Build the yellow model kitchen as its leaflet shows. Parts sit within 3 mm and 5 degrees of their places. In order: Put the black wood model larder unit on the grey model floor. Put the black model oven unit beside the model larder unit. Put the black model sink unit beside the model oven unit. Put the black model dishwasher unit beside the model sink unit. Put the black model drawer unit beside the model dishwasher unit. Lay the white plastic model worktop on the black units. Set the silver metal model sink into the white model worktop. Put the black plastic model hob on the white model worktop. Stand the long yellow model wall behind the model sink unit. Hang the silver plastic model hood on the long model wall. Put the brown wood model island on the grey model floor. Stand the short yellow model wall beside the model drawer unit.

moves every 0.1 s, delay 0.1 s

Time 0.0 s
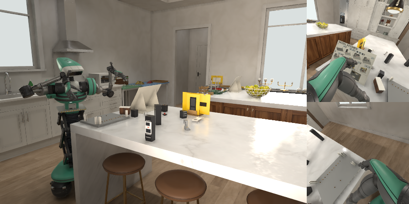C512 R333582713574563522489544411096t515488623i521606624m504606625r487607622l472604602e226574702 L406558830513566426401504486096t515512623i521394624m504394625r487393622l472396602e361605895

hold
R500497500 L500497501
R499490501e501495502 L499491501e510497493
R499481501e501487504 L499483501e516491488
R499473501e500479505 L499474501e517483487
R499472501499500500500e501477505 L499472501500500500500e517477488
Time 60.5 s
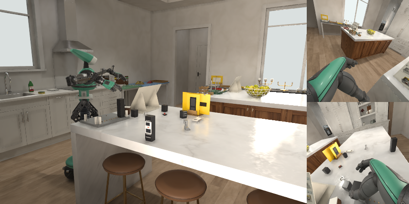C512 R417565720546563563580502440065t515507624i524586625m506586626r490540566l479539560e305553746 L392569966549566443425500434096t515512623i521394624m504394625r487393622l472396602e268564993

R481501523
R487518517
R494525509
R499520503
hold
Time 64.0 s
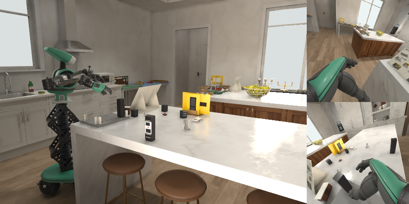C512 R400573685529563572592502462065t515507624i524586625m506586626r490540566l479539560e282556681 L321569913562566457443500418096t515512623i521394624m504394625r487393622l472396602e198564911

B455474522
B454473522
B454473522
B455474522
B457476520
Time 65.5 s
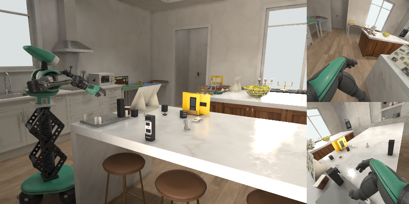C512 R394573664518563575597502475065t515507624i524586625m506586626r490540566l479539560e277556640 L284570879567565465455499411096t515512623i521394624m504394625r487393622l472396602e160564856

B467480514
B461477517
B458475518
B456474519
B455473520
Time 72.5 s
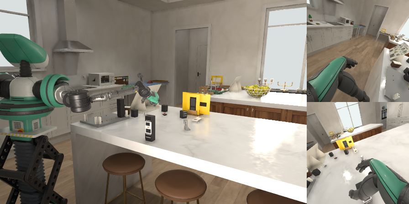C512 R497573586466563570591502542065t515507624i524586625m506586626r490540566l479539560e419556495 L276569682574566516522500402096t515512623i521394624m504394625r487393622l472396602e193565589

B490463522
B491468519
B493473516
B494480512
B496486508
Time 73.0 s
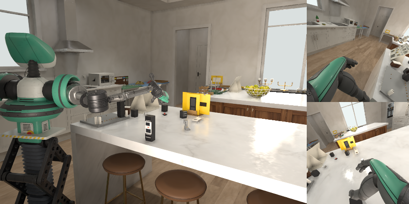C512 R508573589462563568588502547065t515507624i524586625m506586626r490540566l479539560e438556494 L282569673573566520527500404096t515512623i521394624m504394625r487393622l472396602e205565574

B498493504
hold
hold
R497503499500496500500t500496500i500504500m500504500
R499509496500492500500
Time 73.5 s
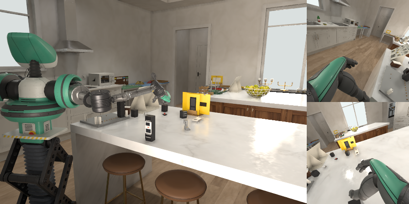C512 R508573590461563567587502549066t515506624i524587625m506587626r490540566l479539560e440556495 L282569673573565521528500404096t515512623i521394624m504394625r487393622l472396602e207564572

R500514493500488500500
R500517492500485500500
R498518493500483500500
R496518493501483500500
R496517493501483500500
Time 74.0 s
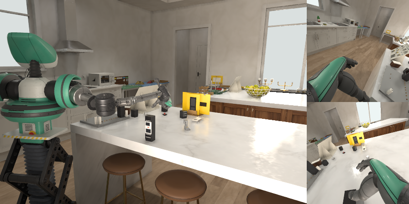C512 R507583585443562554570501572072t515503624i524590625m506590626r490540566l479539560e444562500 L282569673573566521528500404096t515512623i521394624m504394625r487393622l472396602e207565572

R496517492500484500500
R497515493500486500500
R498513494500488500500
R498510496500490500500
R498507497500492500500
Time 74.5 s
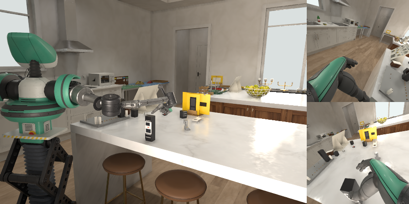C512 R505589582433562541553501585072t515503624i524590625m506590626r490540566l479539560e449563508 L282569672573566521528500404096t515512623i521394624m504394625r487393622l472396602e207565572

R499504498
hold
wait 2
R500500500
R500500500500499500500
hold
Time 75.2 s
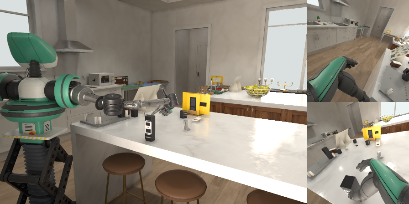C512 R505590581431562539550501587072t515503624i524590625m506590626r490540566l479539560e450563510 L282569672573566521528500404096t515512623i521394624m504394625r487393622l472396602e207565572

hold
R494514504
R487528508
R484536509
R485534509
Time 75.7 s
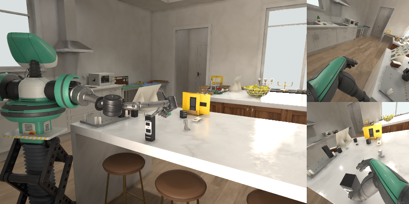C512 R502597583431561538549501587072t515503624i524590625m506590626r490540566l479539560e449566508 L282569672573566521528500404096t515512623i521394624m504394625r487393622l472396602e207565572

R487530508
R489524507
R491519505
R493515504
R496508502
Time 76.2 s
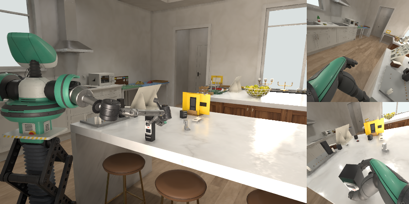C512 R495611587431561538549501587072t515503624i524590625m506590626r490540566l479539560e447570506 L282569672573566521528500404096t515512623i521394624m504394625r487393622l472396602e207564572

hold
R500500500
hold
Rt500503500i500497500m500497500
Rt500505500i500495500m500495500
Ri500495500m500495500
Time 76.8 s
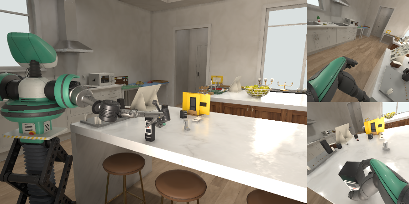C512 R495612587431561538549501587067t515506624i524587625m506588626r490540566l479539560e446570506 L282569672573566521528500404096t515512623i521394624m504394625r487393622l472396602e207564572

Rt500504500i500495500m500495500
Rt500504500i500495500m500495500
Rt500504500i500495500m500495500
Rt500504500i500495500m500495500
Rt500504500i500495500m500495500
